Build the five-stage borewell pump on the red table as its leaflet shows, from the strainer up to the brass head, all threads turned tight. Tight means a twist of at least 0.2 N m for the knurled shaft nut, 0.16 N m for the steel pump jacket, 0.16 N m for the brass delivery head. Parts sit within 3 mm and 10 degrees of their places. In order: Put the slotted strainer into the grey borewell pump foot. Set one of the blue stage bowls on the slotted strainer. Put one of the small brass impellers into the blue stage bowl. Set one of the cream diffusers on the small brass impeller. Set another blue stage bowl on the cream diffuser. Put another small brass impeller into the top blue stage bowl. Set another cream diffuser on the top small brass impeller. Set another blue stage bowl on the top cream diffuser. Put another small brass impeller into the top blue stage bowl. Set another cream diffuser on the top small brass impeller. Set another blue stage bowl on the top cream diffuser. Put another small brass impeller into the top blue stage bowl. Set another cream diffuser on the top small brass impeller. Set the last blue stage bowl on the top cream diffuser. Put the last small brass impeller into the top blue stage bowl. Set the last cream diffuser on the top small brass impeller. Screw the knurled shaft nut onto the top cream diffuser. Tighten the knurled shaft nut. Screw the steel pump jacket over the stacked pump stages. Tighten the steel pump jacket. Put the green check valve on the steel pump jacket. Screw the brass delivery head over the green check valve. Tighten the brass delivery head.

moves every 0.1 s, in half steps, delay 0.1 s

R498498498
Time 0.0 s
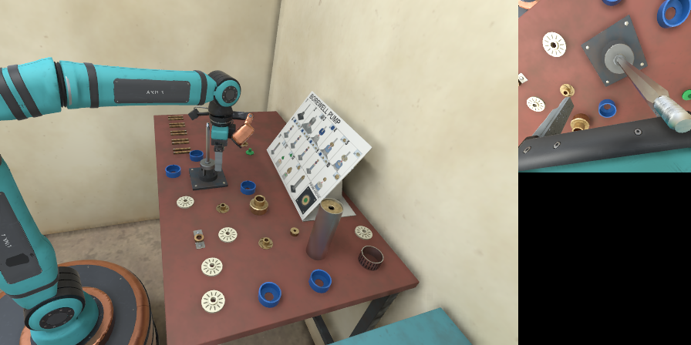C536 R481630441500600500496500600110

R498488498
R498474498
R513446488500504500500
R532420476500510500500
R563402456500516500500
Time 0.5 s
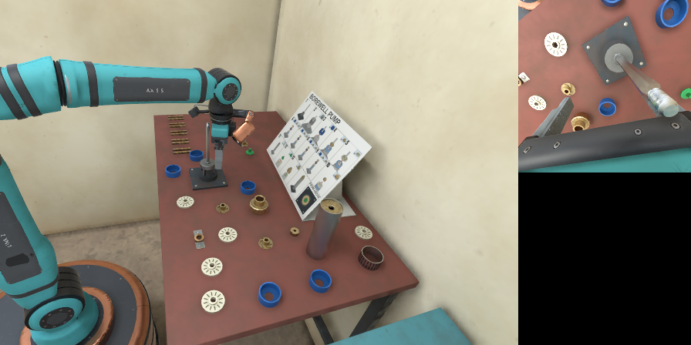C536 R481627441500600500496500600110

R589400440500522500500
R611408424500528500500
R625420417500530500500
R632432410500534500500
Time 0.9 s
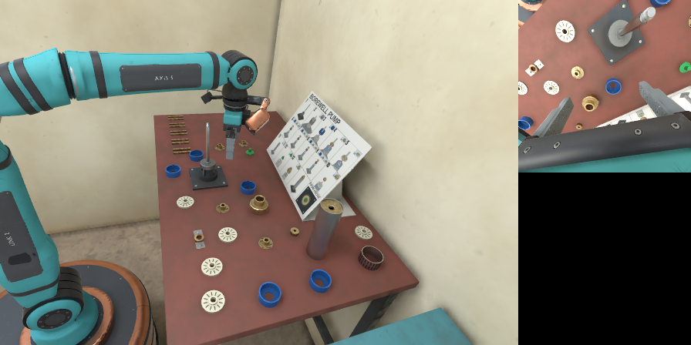C536 R493612433500600500507500600110

R639442408500536500495
R641450406498538500500
R644458405498540500492
R644466403498540498500
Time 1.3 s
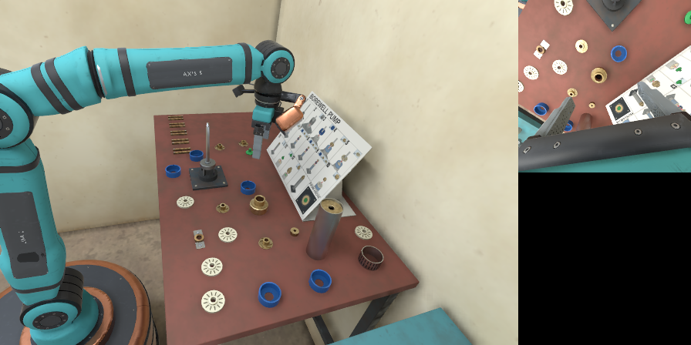C536 R514602420499600501525499597105

R644476403498542498493
R647484401498542498500
R647492401500542500493
R649500402503542505500
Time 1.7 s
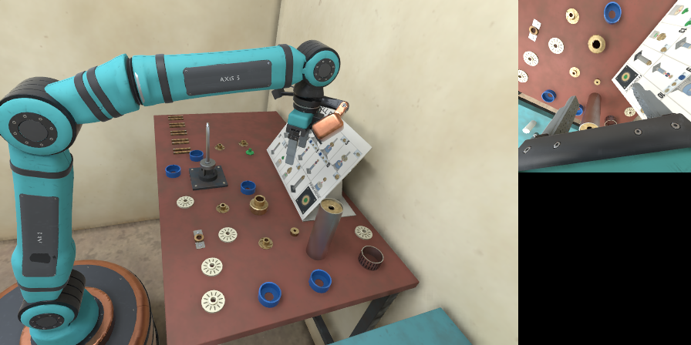C536 R537598406500600500546500589090

R649508402508542510497
R649522400513540517500
R649534400518538520500
R643554400523536524500
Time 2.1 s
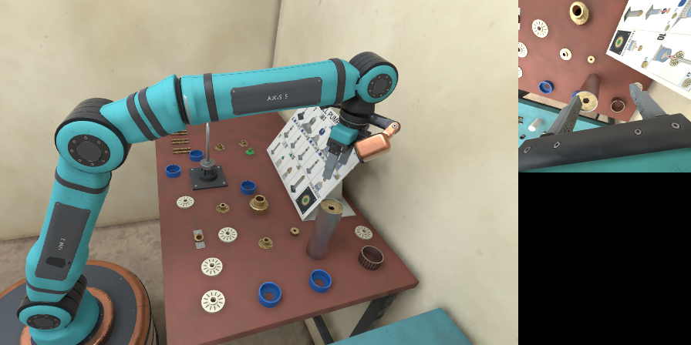C536 R560598392496600504564499577080

R636574405525534524500
R619600416528532522500
R599624430528528522500
R571640448523524517500
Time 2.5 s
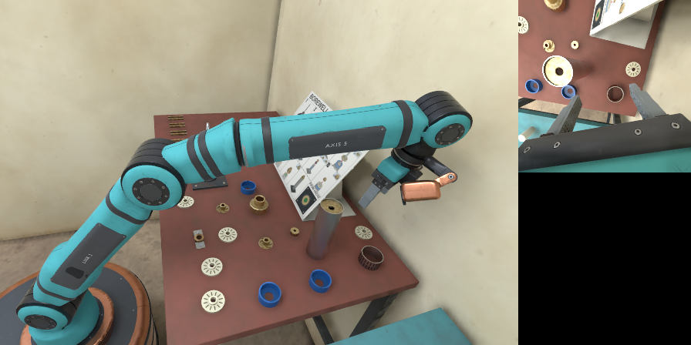C536 R583608377485597518578500563080

R542648468518518512500
R520632484511512506500
R505602495
R500566498
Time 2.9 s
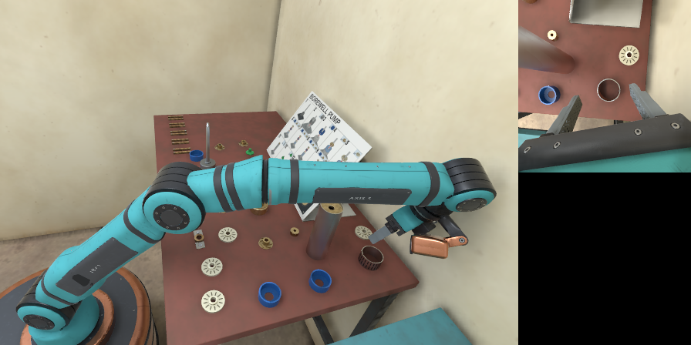C536 R592631371480593531584500554080

hold
R498512500
hold
hold
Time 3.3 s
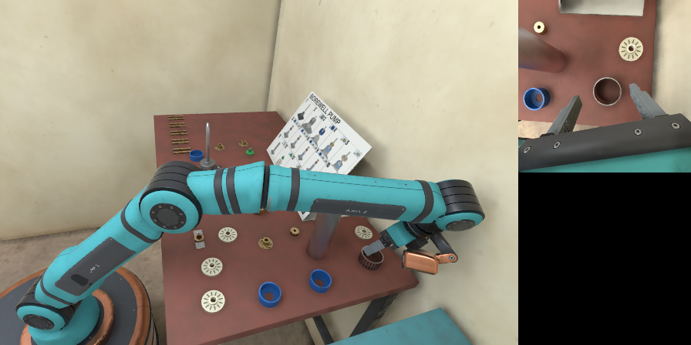C536 R592639370480593532585500553080

hold
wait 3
R496494501
hold
hold
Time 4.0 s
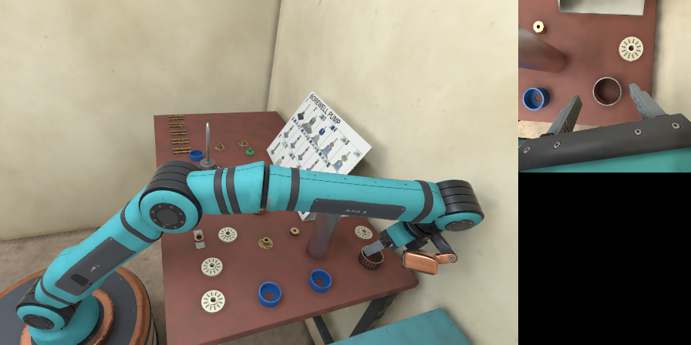C536 R592639370480593532585500553080

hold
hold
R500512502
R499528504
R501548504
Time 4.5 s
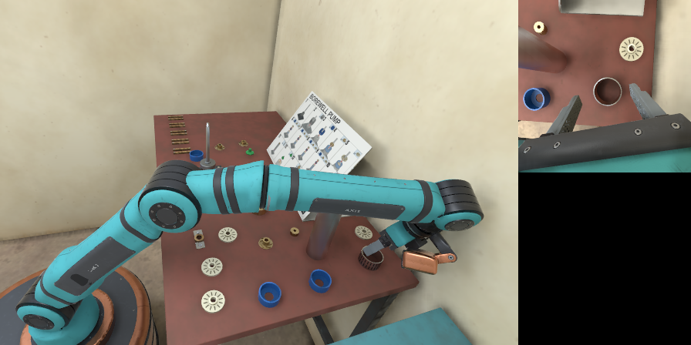C536 R592640370480593532585500553080

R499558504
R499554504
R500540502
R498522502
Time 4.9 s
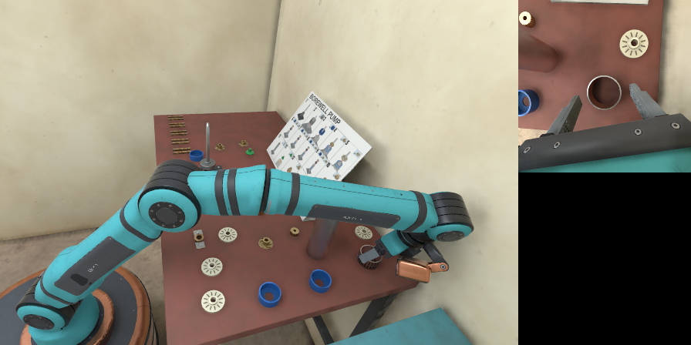C536 R592647371480593532585500553080

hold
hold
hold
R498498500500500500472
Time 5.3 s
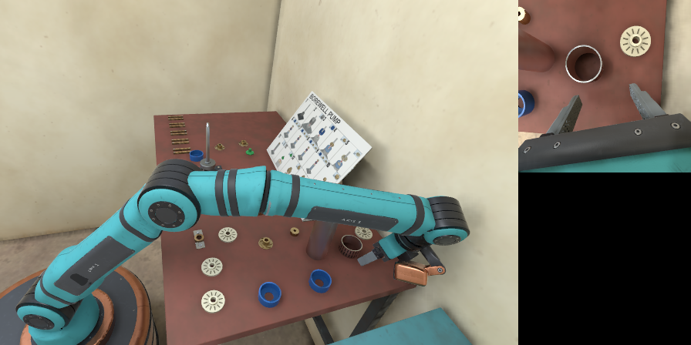C536 R592650371480593532585500553080

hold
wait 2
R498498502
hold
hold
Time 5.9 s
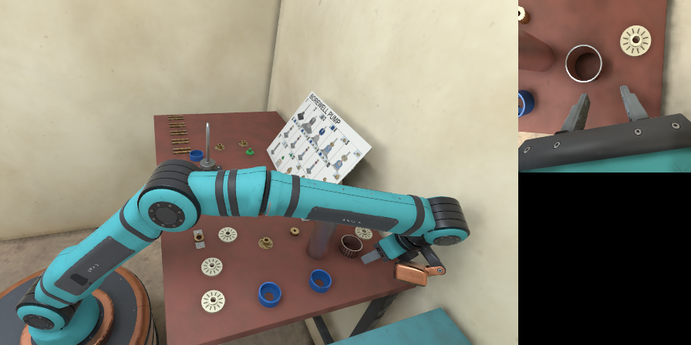C536 R592651371480593532585500553052

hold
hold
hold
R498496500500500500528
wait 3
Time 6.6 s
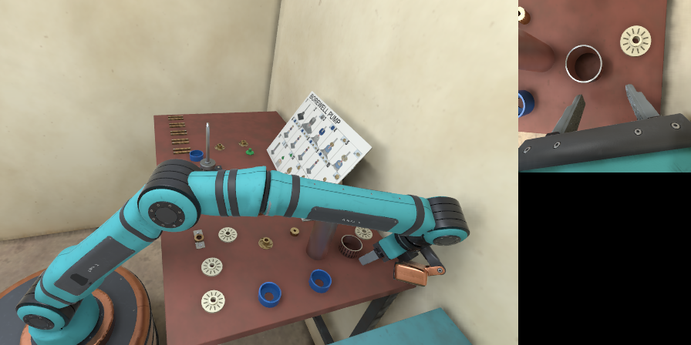C536 R592651371480593532585500553079

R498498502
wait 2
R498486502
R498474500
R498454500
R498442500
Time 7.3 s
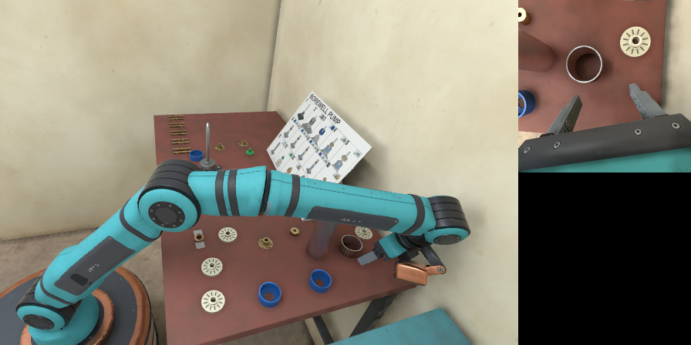C536 R592649371480593532585500553080

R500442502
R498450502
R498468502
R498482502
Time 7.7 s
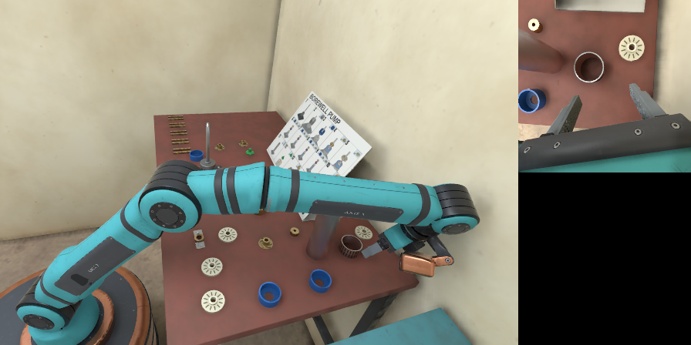C536 R592641371480593532585500553080

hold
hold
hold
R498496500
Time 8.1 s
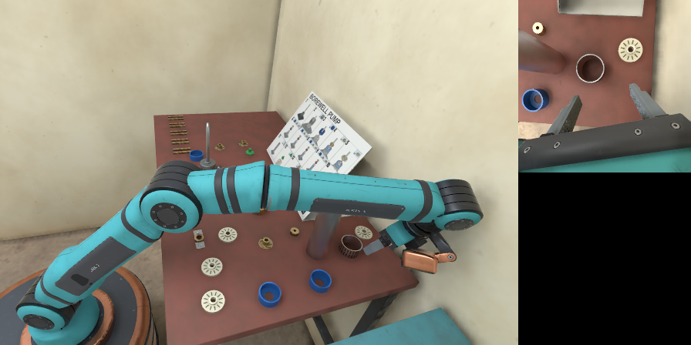C536 R592639371480593532585500553080

R498494500
R493482503
R486472509
R459476530
R434488551
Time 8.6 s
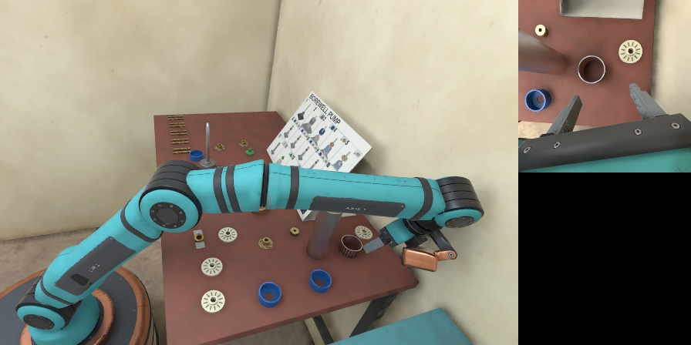C536 R592637372480593532585500553080

R428506556
R441516546
R463518527
hold
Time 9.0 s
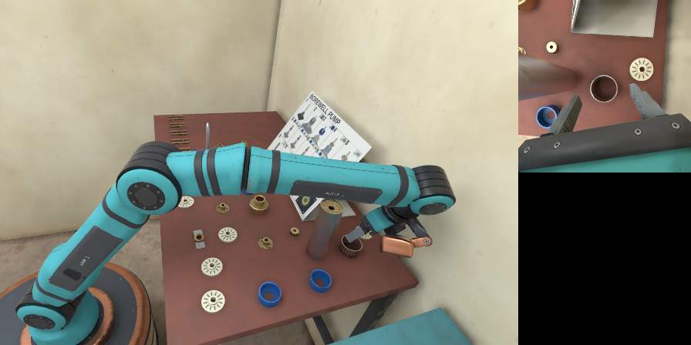C536 R582638379480593532585500553080

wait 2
R498498500
hold
R498500500
R498512500
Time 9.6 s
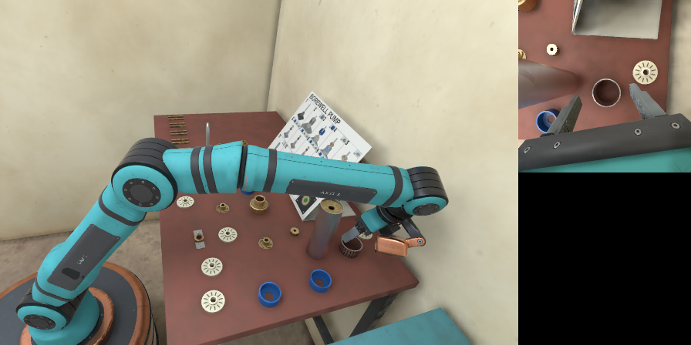C536 R580639380480593532585500553080

R498526500
R498544500
R498556500
R498552500
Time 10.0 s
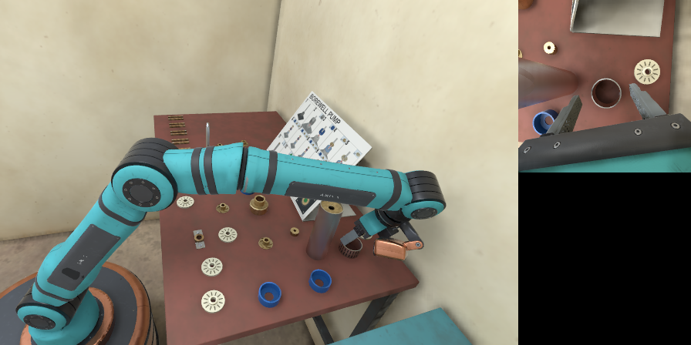C536 R580643380480593532585500553080

R498540500
R498522500
hold
hold
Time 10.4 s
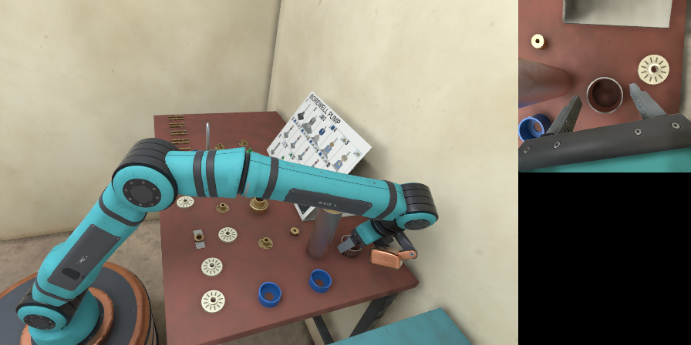C536 R580650380480593532585500553080

hold
R498496502500500500472
hold
hold
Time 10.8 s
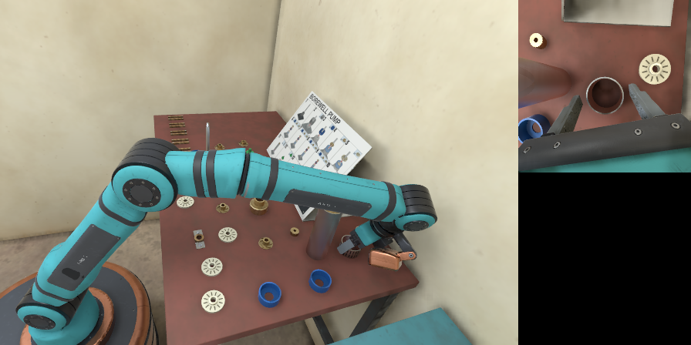C536 R580651380480593532585500553078

hold
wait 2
R500480500
R500460500
R498426500
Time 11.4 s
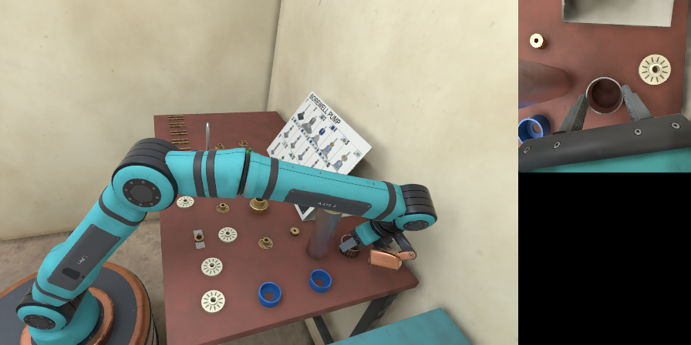C536 R580650380480593532585500553057

R498398500
R498376500
R498364502
R496360501
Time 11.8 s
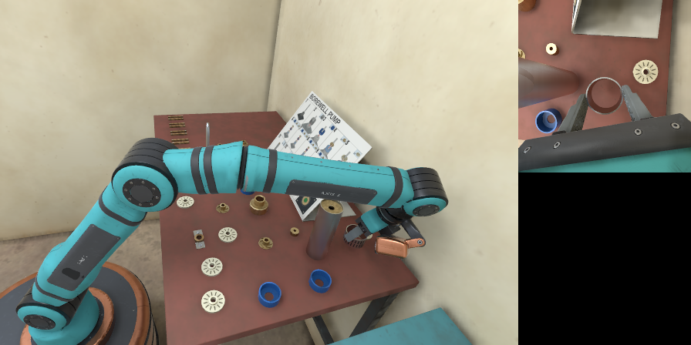C536 R581637380480593532585500553057

R491356504
R474352517
R450352532
R419366554
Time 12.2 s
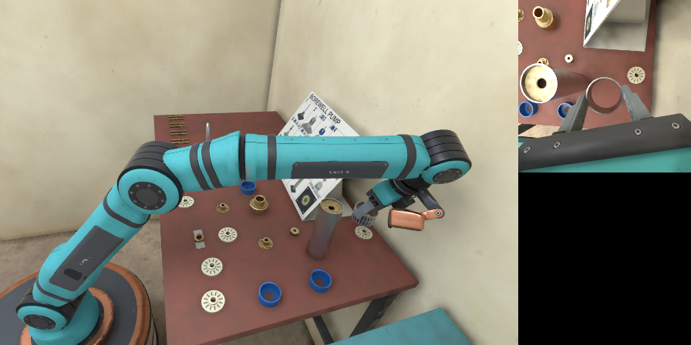C536 R580616380480593532585500553057

R390388570
R371416582
R360438588
R357456591
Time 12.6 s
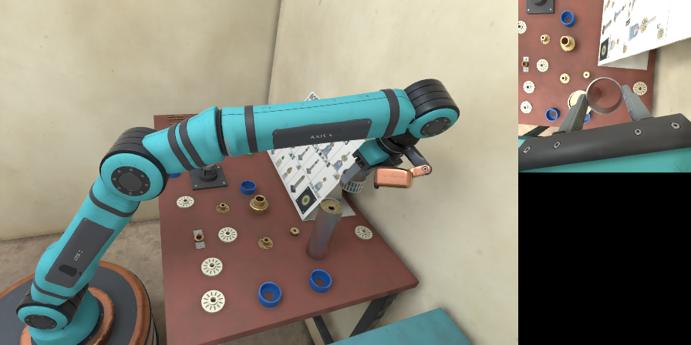C536 R566597389480593532585500553057

R355468593
R352478595
R350482596
R350488594
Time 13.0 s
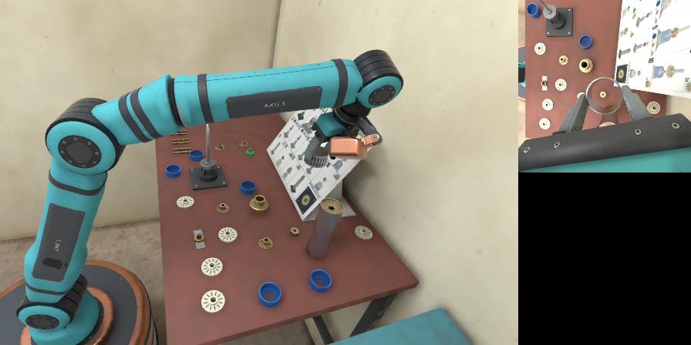C536 R543592404480593532585500553057

R350490594
R350494594
R350496596
R350500596
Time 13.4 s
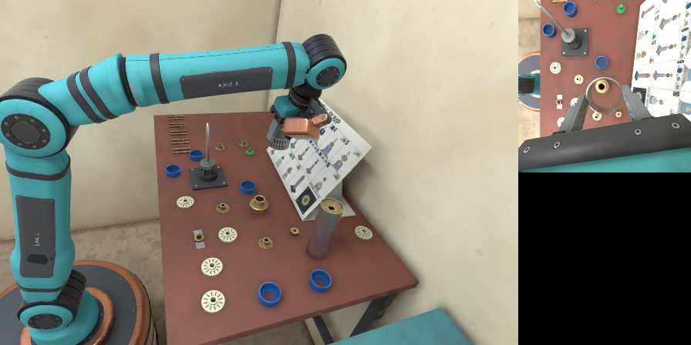C536 R520591418480593532585500553057

R350500594
R350502594
R353502593
R360504588
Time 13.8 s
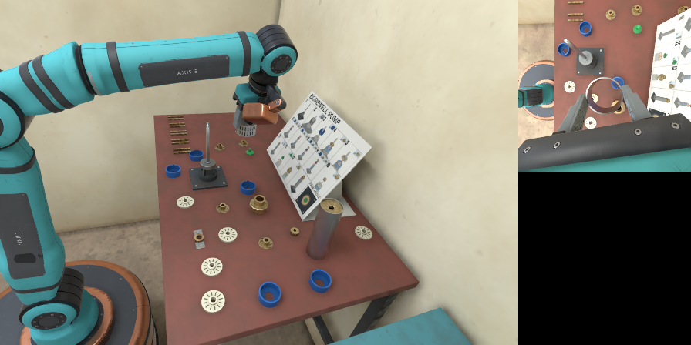C536 R497591433480593531585500553057

R372504580
R393502567
R419500552
R448500532
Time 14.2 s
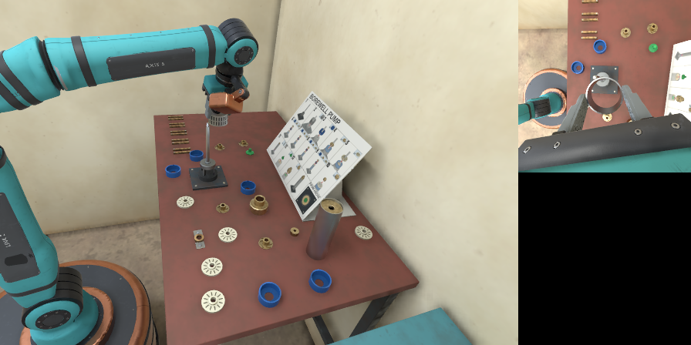C536 R476592446480593531585500553057

hold
hold
hold
hold
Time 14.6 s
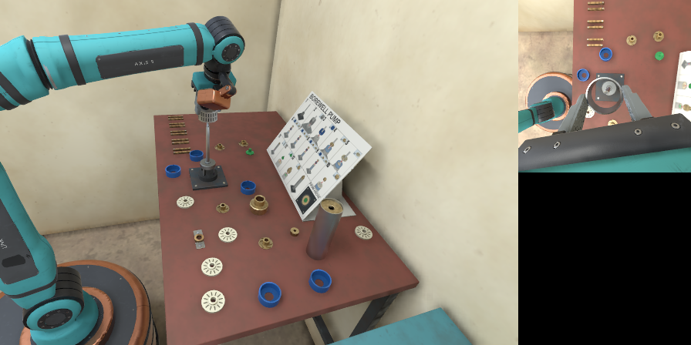C536 R470592450480593532585500553057

hold
hold
hold
R499498496
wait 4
R496512499
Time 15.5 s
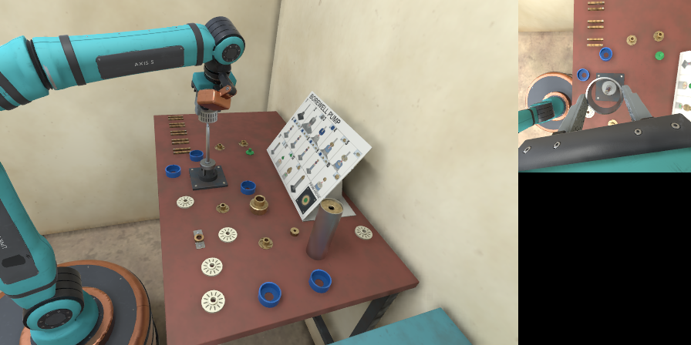C536 R470593450480593532585500553057

R496530499
R496560499
R498584500
R498604500
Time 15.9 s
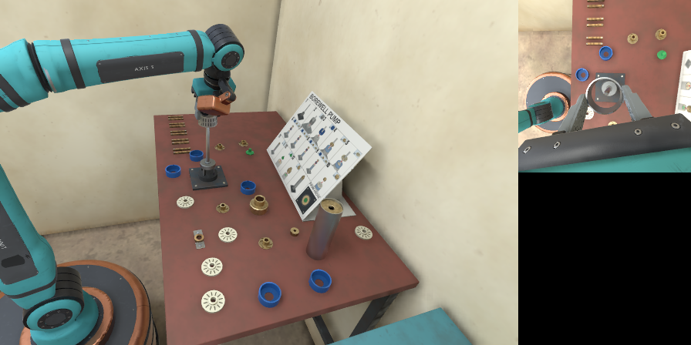C536 R470596450480593532585500553057

R498614498
R497616497
R497616497
R497608497
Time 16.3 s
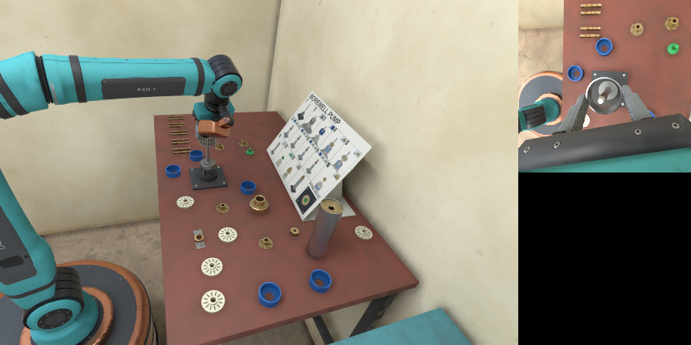C536 R470616450479592532585500553057

R498596498
R498572498
R498552498
R498540498
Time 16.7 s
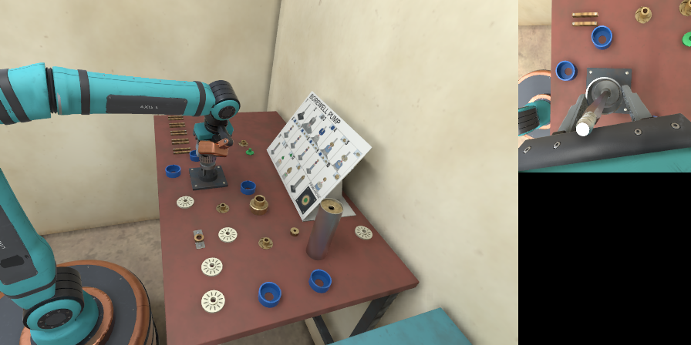C536 R470631450480593532585500553057

R498536498
R498542498
R498548498
R498546498
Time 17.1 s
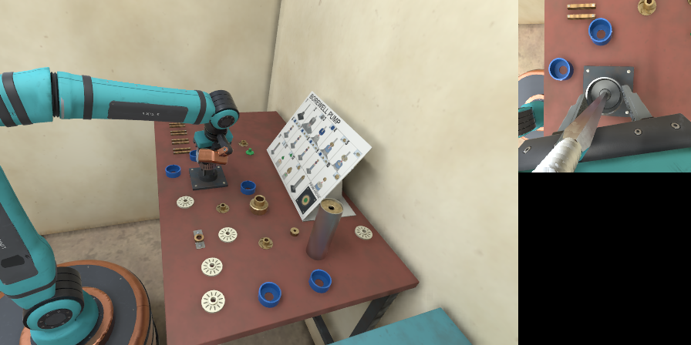C536 R470637450480593532585500553057

R498538500
hold
hold
R498502498
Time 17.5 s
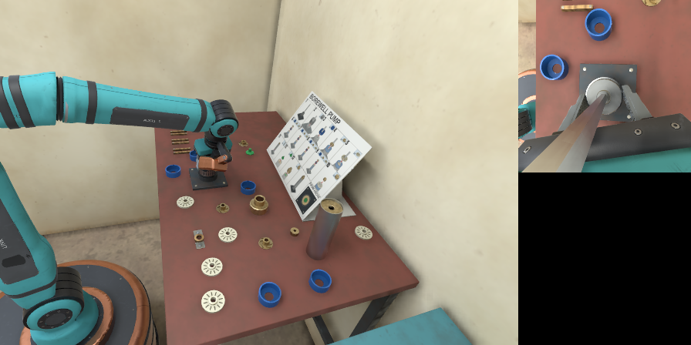C536 R470643450480593532585500553057

hold
hold
hold
R498498500500500500515
hold
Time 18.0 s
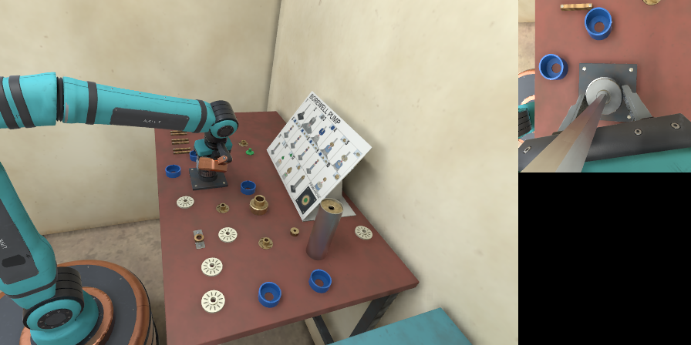C536 R470644450480593532585500553057

hold
hold
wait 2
R498484498
R500470498
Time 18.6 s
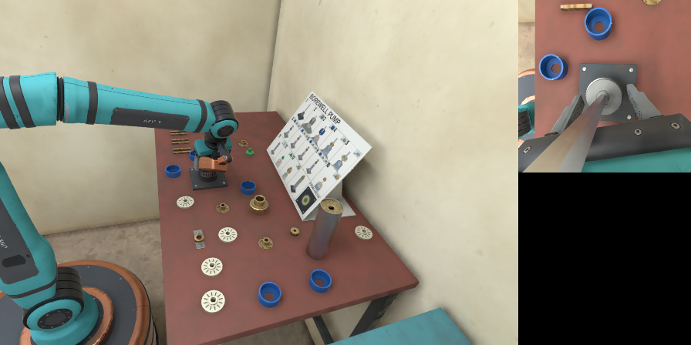C536 R470644450480593532585500553072

R510444494500494498500
R527430488500486498500
R565438475500466500500
R602464463500446500503
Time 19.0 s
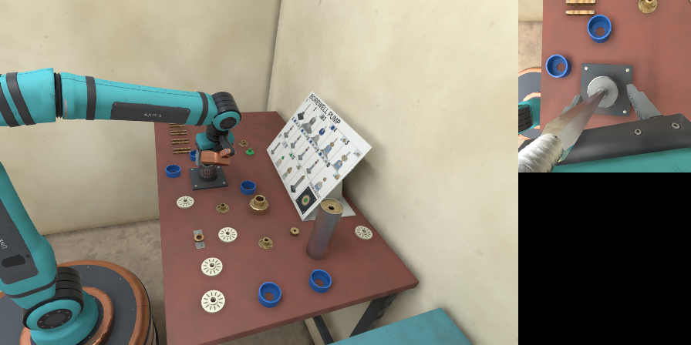C536 R472636449479593531583500556072

R629494455500426500500
R640518451500418500500
R633534453500422500500
R618544458500432500500
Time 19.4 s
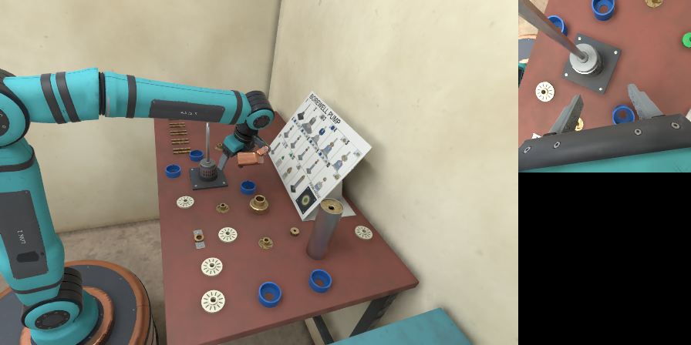C536 R491635443469593521557500582075

R587546468500450500500
R554540477500466500500
R528526486
hold
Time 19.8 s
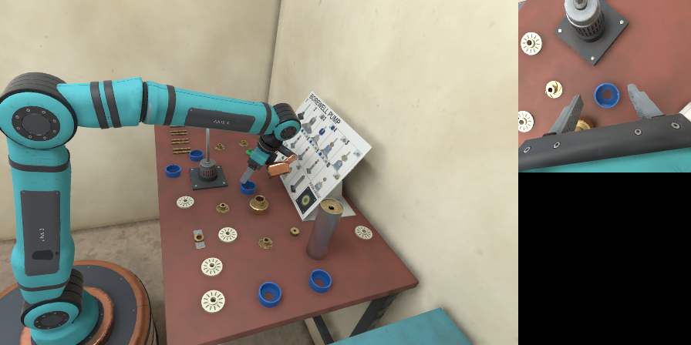C536 R505642439464593513533500595075

R503504497
hold
hold
hold
R498510498
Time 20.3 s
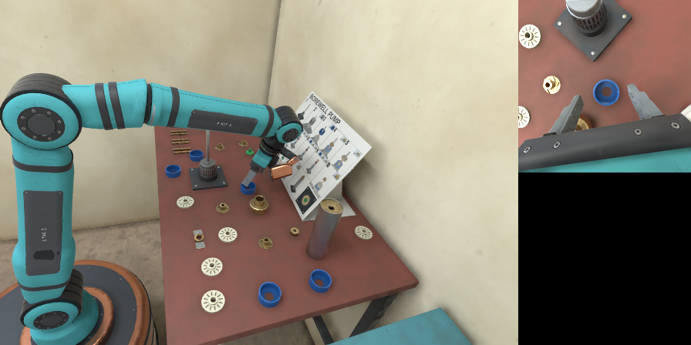C536 R506643438464593512531500595075

R498526498
R498546498
R498556500
R496552499
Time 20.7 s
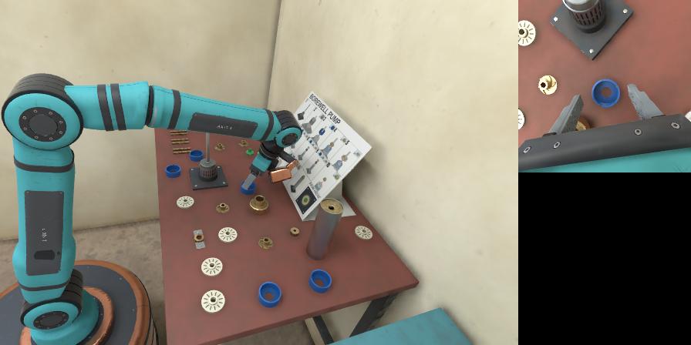C536 R506647438464593512531500595075

R496538499
R498522498
hold
R498502498
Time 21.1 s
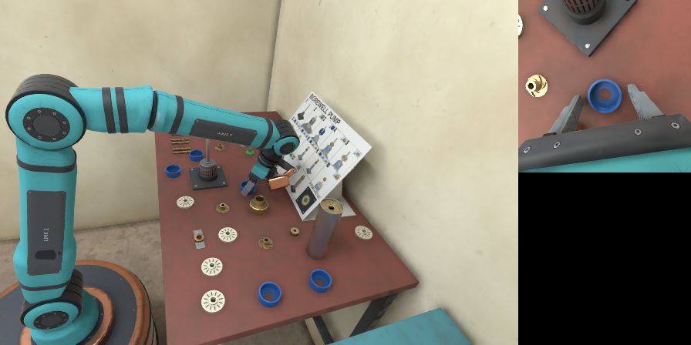C536 R506654438464593512531500595075

hold
R498496500500500500472
hold
hold
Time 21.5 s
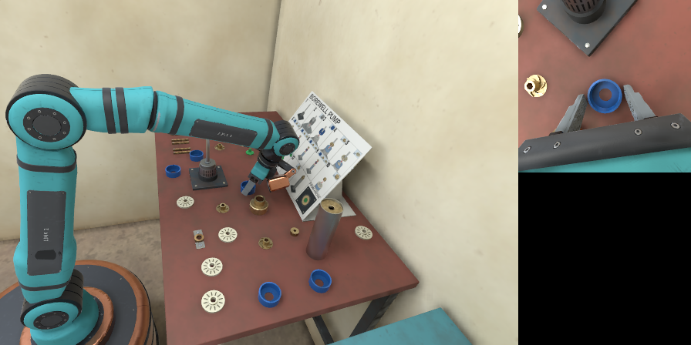C536 R506654438464593512531500595052

R498498498
hold
R498498498500500500495
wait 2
R498484498
R498466498
R496432499
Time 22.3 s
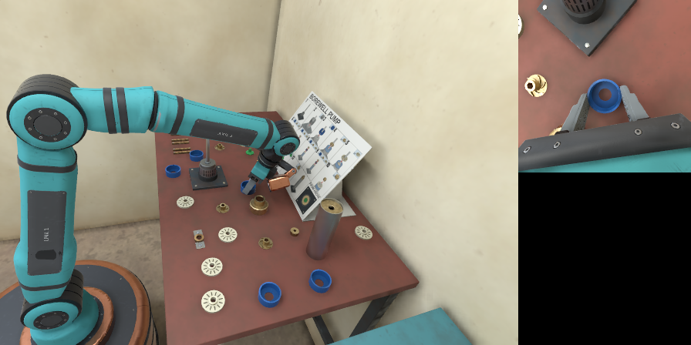C536 R506653438464593511531500595051

R494400499
R489370502500502500500
R481350504500504500500
R470340508500506500500
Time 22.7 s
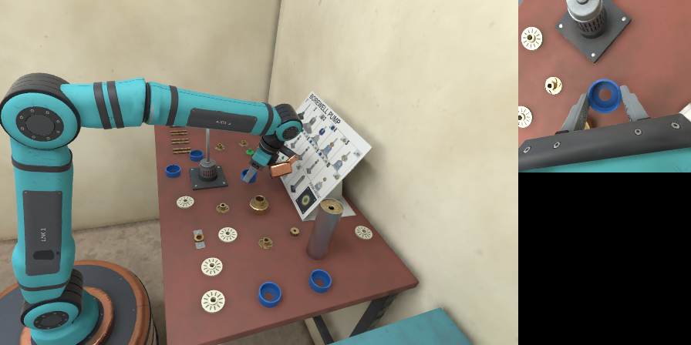C536 R506639438464593512531500595051

R457338511500506500500
R441344516500506500500
R425350523500506500500
R406364528502506500500
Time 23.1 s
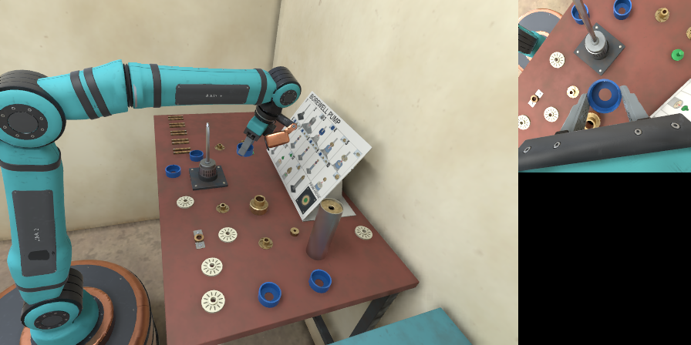C536 R499614440465593513534500594051

R390382535502506502500
R377412539502506502500
R375444540
R394474534500504500500
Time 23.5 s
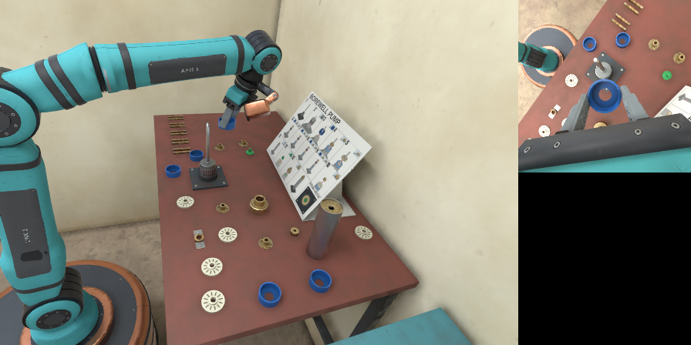C536 R483597446466593514537500593051

R421494524
R454502512
R476504505
hold
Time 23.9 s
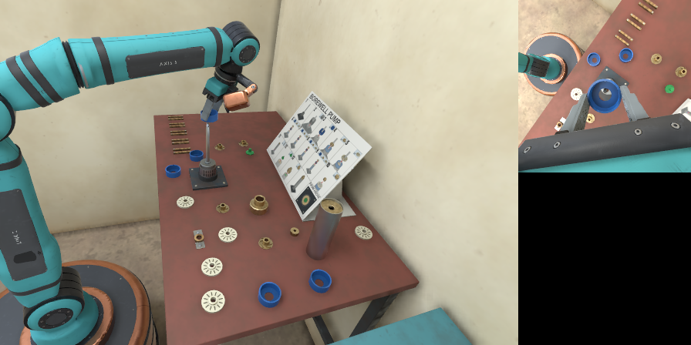C536 R471596450466593514539500592051

hold
hold
hold
R497510497
R497526497
